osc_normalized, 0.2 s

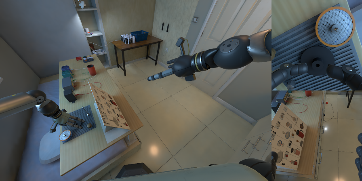R 480 -168 499, 64 44 -63, 57 -82 0, 126, tips 0 -75 145, 23 74 147, 0 74 147, -23 74 147. L 470 444 90, 1 0 -100, 11 99 1, 26, tips 0 23 128, 23 -98 133, 0 -21 130, -23 -100 131. Base. Camera 135 -8 739, 70 -7 -71, -10 -99 0

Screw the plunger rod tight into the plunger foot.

[0.000, 0.000, 0.000, 0.000, 0.000, 0.000, -1.00, 0.000, 0.000, 0.000, 0.000, 0.000, 0.000, 0.000, 0.000, 0.000, 0.000, 0.000, 0.000, 0.000, 0.000, 0.000, 0.000, 0.000, 0.000, 0.58, 0.000, 0.000, 0.000, 0.000, 0.000, 0.000, 0.000, 0.000, 0.000, 0.000, -0.007, -0.001, 0.000, 0.000, 0.000]
